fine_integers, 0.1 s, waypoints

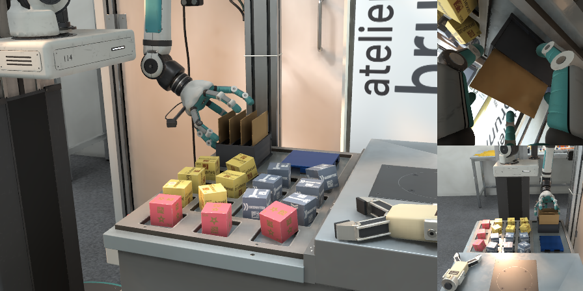R 394 276 100, 81 3 -58, 14 96 25, 136, tips 0 -76 147, 73 -24 147, 44 62 147, -45 62 147, -73 -24 147. Base. Camera 978 -974 446, -43 86 -28, 90 43 -4
39442,27640,9984,2976,21754,1982,13643,0,-7625,14658,7257,-2373,14684,4447,6182,14705,-4454,6187,14702,-7258,-2372,14684,0,0,0

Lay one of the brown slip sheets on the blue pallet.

39443,27635,9997,2967,21777,1998,12793,0,-6797,14799,7229,-2372,14660,4147,5782,14805,-4414,6196,14662,-7231,-2371,14659,-34,-37,0
